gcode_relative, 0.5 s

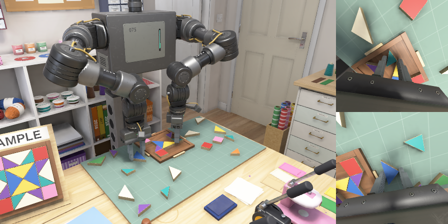R 411 -221 30, 0 -1 -100, -2 -100 1, 38. L 415 -26 42, 0 0 -100, 75 -66 0, 30. Base. Camera 1165 -604 604, -74 52 -42, 58 82 0

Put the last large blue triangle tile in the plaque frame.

T1 G91 G1 X-6.7 Y40.3 Z33.7 A0.2 B-0.1 C1.3 S31.9
T2 G91 G1 X21.9 Y40.5 Z14.6 A0.1 B0.0 C-5.0 S46.6
